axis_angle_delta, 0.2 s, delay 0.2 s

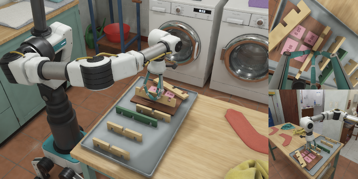R 525 125 50, -1 -15 -99, -3 -99 15, 7, tips 0 -18 199, 5 3 199, -5 3 199. Base. Camera 902 -744 857, -38 68 -62, 89 46 -4

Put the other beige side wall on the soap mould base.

position: 0.1 -0.4 -0.8; rotation: 0.89 0.27 0.36 1.0; gripper: 0.0; thumb: 0.0 0.5 -0.2; index: -0.6 -0.4 -0.3; middle: 0.7 -0.4 -0.3
base: 0.0 0.0 0.0
